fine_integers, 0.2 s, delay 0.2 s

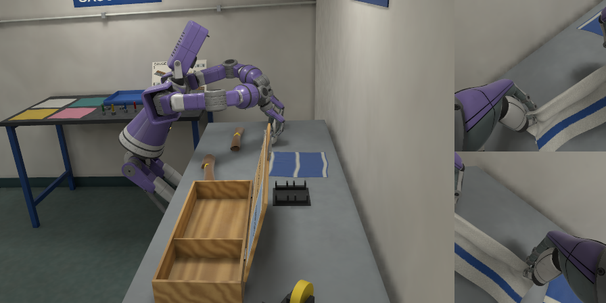R 597 -106 925, -18 0 -98, 98 0 -18, 0, tips 16 41 123, 22 54 126, 5 51 125, -13 47 122. L 600 106 928, -19 0 -98, -98 0 19, 0, tips 17 -44 123, 28 -52 125, 3 -50 125, -12 -47 122. Base. Camera 611 -2105 1628, -12 92 -37, 99 10 -6
59728,-10615,92474,-21210,-21246,1920,0,1645,4119,12312,2233,5351,12635,500,5058,12504,-1274,4722,12195,60006,10641,92761,21197,-21264,-1991,0,1739,-4405,12285,2823,-5232,12550,343,-5034,12464,-1237,-4741,12199,0,0,0

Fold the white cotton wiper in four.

61207,-10693,90869,-20784,-20810,2782,0,1834,6731,10983,1940,3281,11698,510,4158,12056,-1274,4790,12195,61623,10688,91105,20749,-20808,-2845,0,1922,-6933,10965,1948,-3674,11777,453,-4241,12045,-1237,-4775,12199,0,0,0
